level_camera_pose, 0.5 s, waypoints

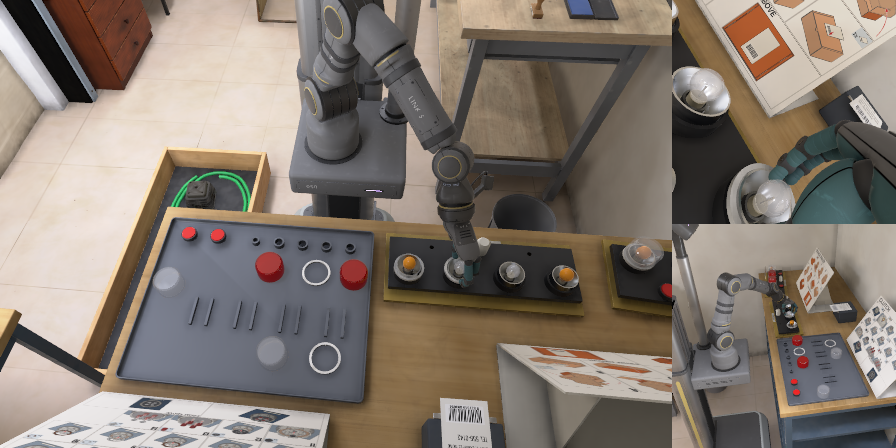R 223 787 417, 0 100 -1, 21 -1 -98, 38, tips 13 14 104, 19 58 104, 5 71 106. Base. Camera 1735, -2 83 55, 100 3 0
R556697354500600499521499402038t500500500i500500500m500500500 B500500500

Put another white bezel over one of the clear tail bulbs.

R556697354500600499521499402063t500488501i501521501m500506500
